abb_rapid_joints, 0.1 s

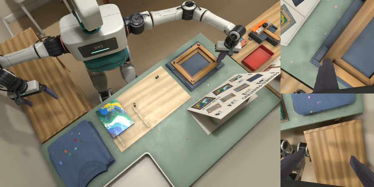R joints 131 81 -98 120 114 -115 44, 310 -371 205, 0 0 -100, 0 -100 0, 128. L joints 80 92 -74 64 -93 95 -53, 315 710 59, 0 1 -100, -42 -91 -1, 0. Torso joints 262. Base. Camera 764 84 1027, -37 6 -93, 29 96 -5
T_ROB_R: MoveAbsJ [131.3,80.7,-97.6,119.9,113.8,-114.8,44.2], vmax, fine, tool0;
T_ROB_R: g_MoveTo 128.0;
T_ROB_L: MoveAbsJ [80.0,91.7,-74.3,63.8,-92.6,95.2,-52.7], vmax, fine, tool0;
T_ROB_L: g_MoveTo 0.0;
Set_torso [262.4];
Set_base [0.0,0.0,0.0];

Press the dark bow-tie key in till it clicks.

T_ROB_R: MoveAbsJ [131.4,80.7,-97.6,119.8,113.8,-115.0,44.1], vmax, fine, tool0;
T_ROB_L: MoveAbsJ [81.5,92.7,-71.3,69.3,-93.2,99.6,-47.8], vmax, fine, tool0;
T_ROB_L: g_MoveTo 29.0;
Set_base [0.0,0.1,0.0];
